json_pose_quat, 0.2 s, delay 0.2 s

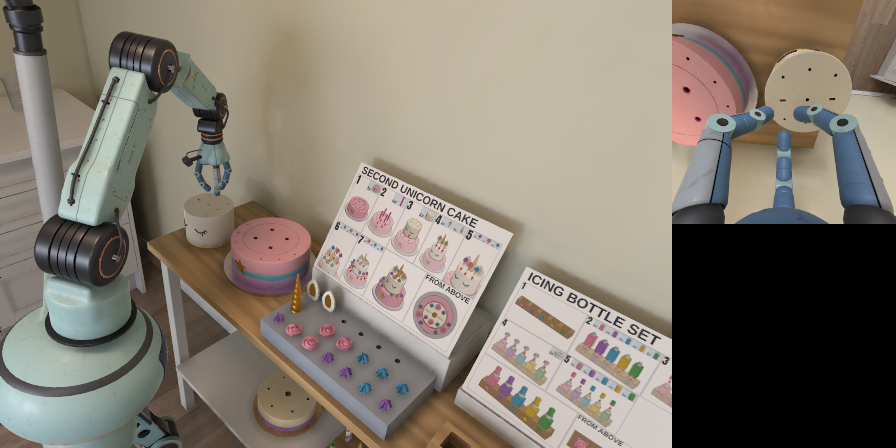R 328 420 140, 0 -1 -100, 6 100 -1, 28, tips 0 -22 147, 19 10 146, -19 11 147. Base. Camera 58 -828 845, 41 74 -54, 90 -43 8
{"arm": {"position": [0.328, 0.420, 0.140], "rotation": [0.002, 0.029, 1.000, -0.004], "gripper": 0.028, "thumb": [0.000, -0.022, 0.147], "index": [0.019, 0.010, 0.146], "middle": [-0.019, 0.011, 0.147]}, "base": [0.000, 0.000, 0.000]}

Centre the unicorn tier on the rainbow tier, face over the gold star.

{"arm": {"position": [0.313, 0.456, 0.147], "rotation": [0.000, -0.067, 0.998, -0.001], "thumb": [0.000, -0.021, 0.146], "index": [0.019, 0.011, 0.146]}}
